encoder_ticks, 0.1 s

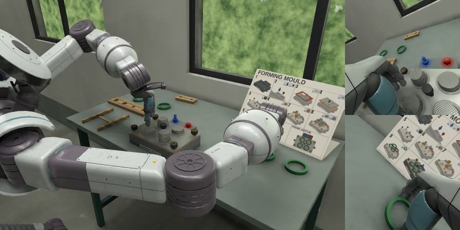R joints 132 61 -96 75 97 -52 -8, 901 -480 881, 1 0 -100, 94 34 1, 74, tips 22 9 153, 34 103 155, 9 104 154. L joints 155 11 -100 112 95 -107 146, 595 -93 998, 0 0 -100, -64 -77 0, 56, tips 22 -20 153, 34 -96 155, 9 -96 154. Torso joints 279. Base. Camera 37 -964 1511, 56 70 -44, 78 -63 -3
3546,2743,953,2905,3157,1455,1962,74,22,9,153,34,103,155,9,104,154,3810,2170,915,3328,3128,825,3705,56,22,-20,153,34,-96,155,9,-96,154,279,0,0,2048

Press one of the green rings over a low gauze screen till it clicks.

3546,2743,953,2905,3157,1455,1962,58,24,49,147,32,84,153,8,86,151,3810,2170,915,3328,3128,825,3705,56,22,-20,153,34,-97,155,9,-96,154,279,0,0,2048
